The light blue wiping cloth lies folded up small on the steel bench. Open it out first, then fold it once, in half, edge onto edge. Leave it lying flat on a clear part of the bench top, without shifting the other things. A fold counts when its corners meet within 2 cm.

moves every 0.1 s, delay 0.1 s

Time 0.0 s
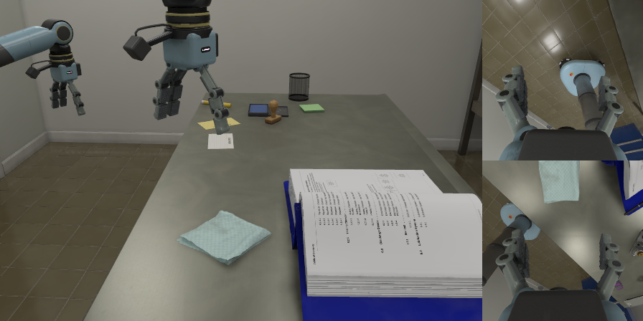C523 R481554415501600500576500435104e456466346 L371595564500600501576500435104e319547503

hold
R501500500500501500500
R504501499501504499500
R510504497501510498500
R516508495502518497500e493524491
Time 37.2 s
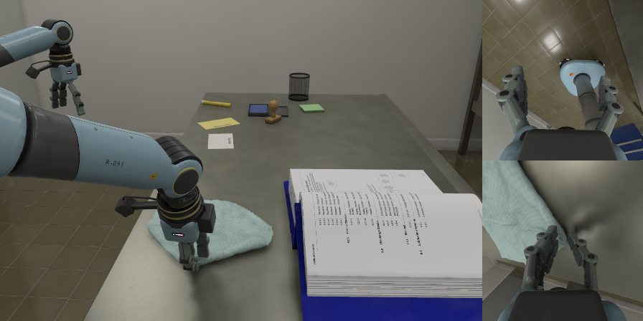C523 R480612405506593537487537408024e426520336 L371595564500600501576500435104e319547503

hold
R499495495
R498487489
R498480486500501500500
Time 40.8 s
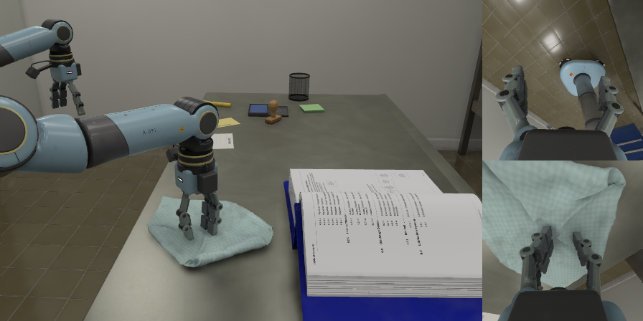C523 R480615431500600500421500439034e422547377 L371595564500600501576500435104e319547503

R500499500
R500499500500500500490
R500499500500500500490
R500500499500500500490
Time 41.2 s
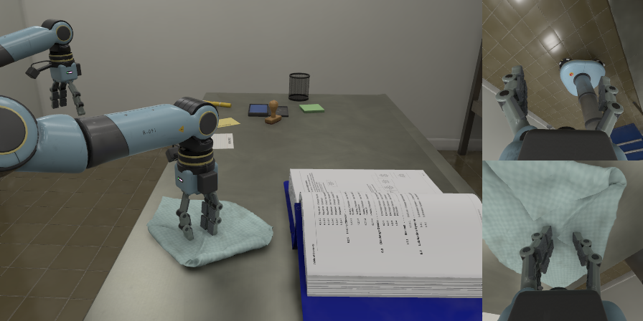C523 R480615431500600500421500439027e422547377 L371595564500600501576500435104e319547503

R500500499500500500490
R499500500500500500490
R499499500500500500490
R500499500500500500490
hold
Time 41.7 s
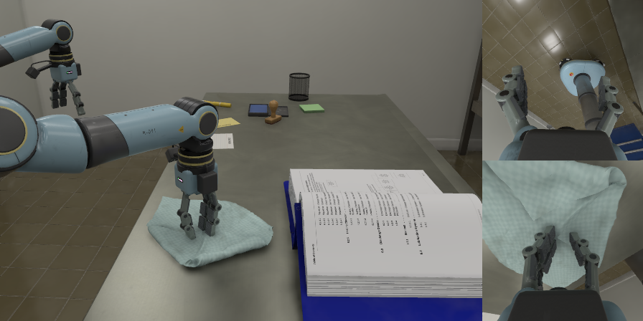C523 R479615431500600500421500439023e422547377 L371595564500600501576500435104e319547503

R500500500500500500490
R500500500500500500493
R499500500500500499493
hold
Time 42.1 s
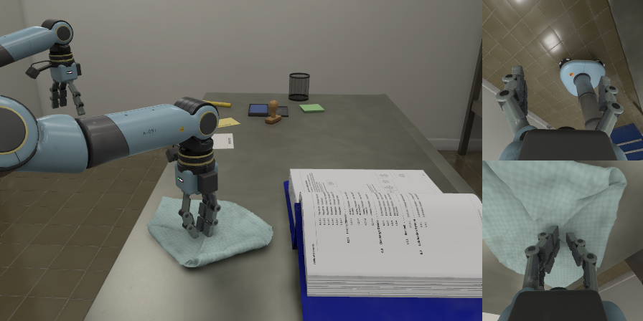C523 R480615431500600500421500439009e422547377 L371595564500600501576500435104e319547503

R499500499500500500495
R500499500
hold
hold
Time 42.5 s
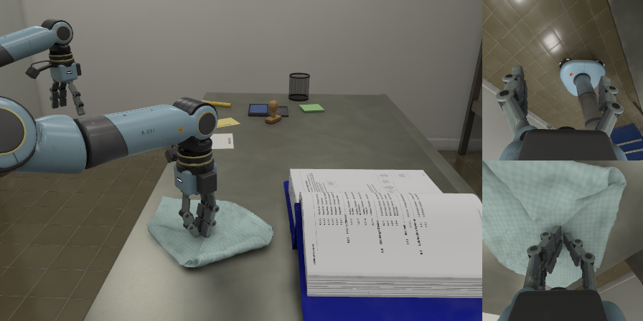C523 R479615431500600500421500439004e422547377 L371595564500600501576500435104e319547503

hold
hold
hold
hold
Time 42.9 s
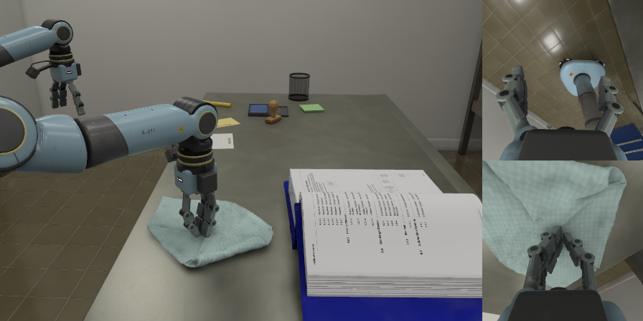C523 R480615431500600500421500439002e422547377 L371595564500600501576500435104e319547503

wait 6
R500497499
R498486498
R496476497
R496481497
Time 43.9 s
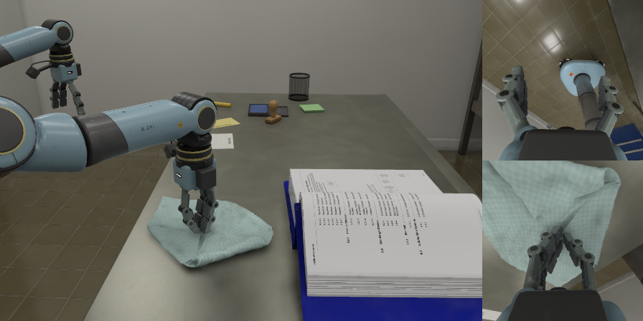C523 R479609431501600500421500439002e422546374 L371595564500600500576500435104e319547503

hold
R500499499
hold
hold
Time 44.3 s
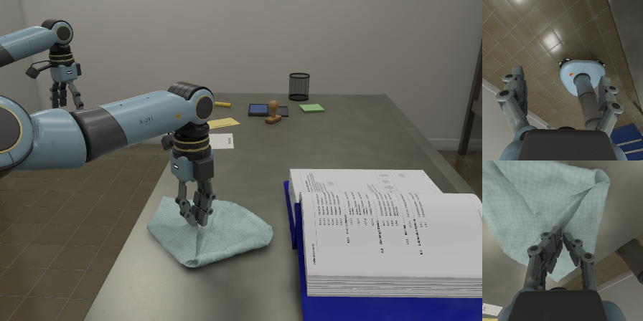C523 R478608430500600500421500439002e423545373 L371595564500600501576500435104e319547503

hold
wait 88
R490485492503500497500
R479472483506501493500
R471474477508500490500
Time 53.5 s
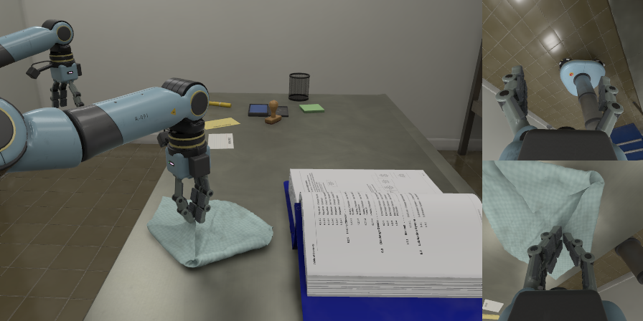C523 R476604428504600502421504439002e422544369 L371595564500600500576500435104e319547503

R470483476509500489500
R470493477510500488500
R469502478511500488500
R469512478511500488500
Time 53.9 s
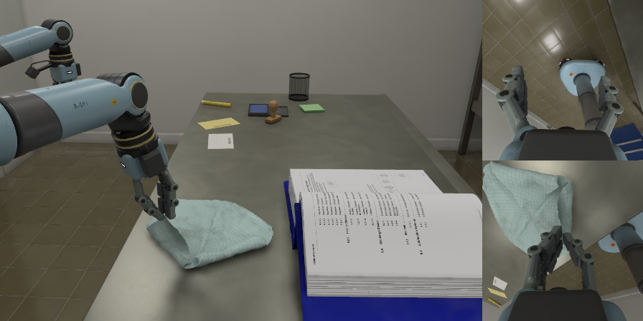C523 R462598417524596517424529442002e416527336 L371595564500600500576500435104e319547503

R470520479510500488500
R473529480509500489500
R477534483507500491500
R486524489504499495500
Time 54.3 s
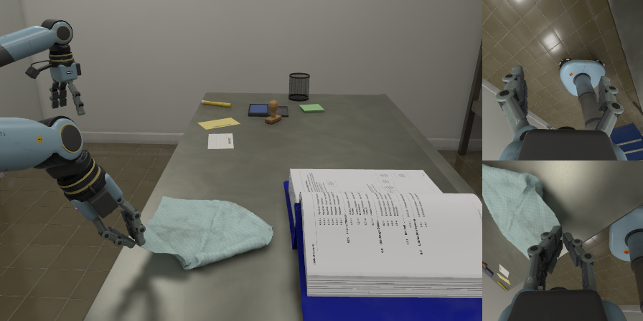C523 R452608410537588528430547446002e402524328 L371595564500600501576500435104e319547503

hold
R500501500500500500500
hold
R500499500
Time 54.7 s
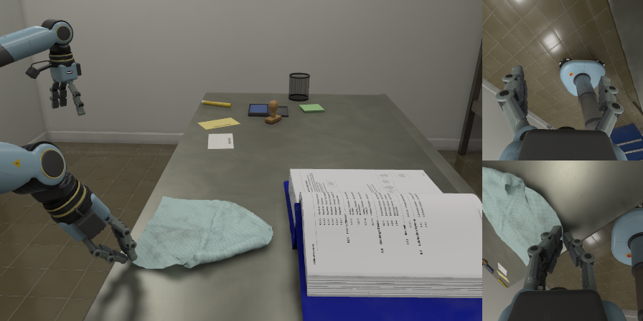C523 R449612408540587531432550447002e393526328 L371595564500600501576500435104e319547503

hold
hold
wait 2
R499500500500500500524
hold
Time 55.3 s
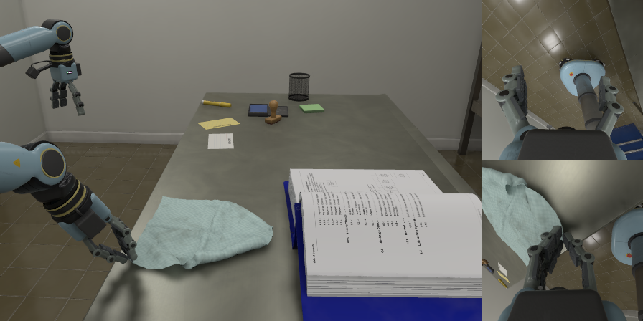C523 R449612408540587530432550447002e393526328 L371595564500600501576500435104e319547503

hold
hold
hold
hold
